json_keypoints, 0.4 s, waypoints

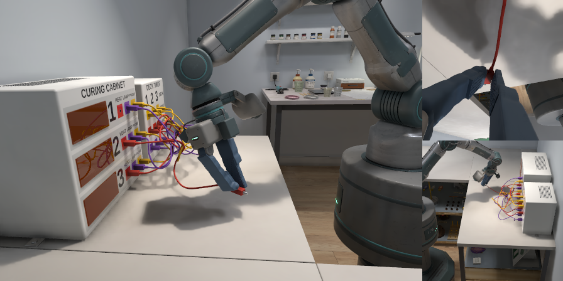R 355 438 63, -38 -2 -92, -21 -97 11, 12. Base. Camera 164 904 314, 45 -84 -30, -88 -47 -3
{"arm": {"points": [401.1, 439.9, 173.4, 358.6, 453.3, 60.8, 351.8, 422.2, 64.2]}, "base": [0.0, 0.0, 0.000]}

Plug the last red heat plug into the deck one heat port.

{"arm": {"points": [433.1, 426.4, 216.5, 395.3, 451.0, 104.9, 383.8, 434.7, 107.0]}, "base": [0.2, 0.1, 0.000]}
